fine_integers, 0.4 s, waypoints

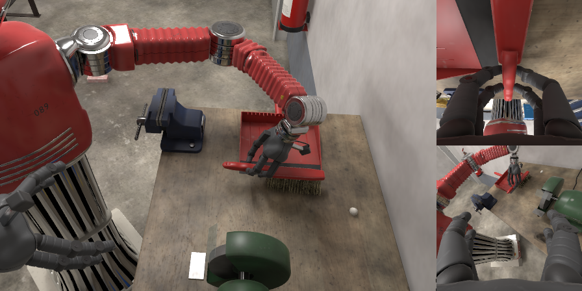R 485 -20 374, -16 79 -59, 95 -4 -31, 126, tips 18 -74 147, 18 74 147, -18 74 147, -18 -74 147. L 452 440 69, -28 -29 -91, 70 -71 1, 15, tips 18 15 145, 18 -16 146, -18 -16 146, -18 15 146. Camera 842 -54 858, -49 45 -75, 66 75 1
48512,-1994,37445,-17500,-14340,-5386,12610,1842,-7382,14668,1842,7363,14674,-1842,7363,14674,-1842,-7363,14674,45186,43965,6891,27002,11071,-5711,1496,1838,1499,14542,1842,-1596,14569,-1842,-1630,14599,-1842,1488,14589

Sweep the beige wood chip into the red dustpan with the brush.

48530,-1999,37442,-17504,-14345,-5397,12610,1842,-7381,14669,1842,7362,14675,-1842,7362,14675,-1842,-7362,14675,44687,44383,10983,26928,11105,-5899,37,1842,-1326,12982,1842,2483,12004,-1842,2482,11995,-1842,-2455,12034
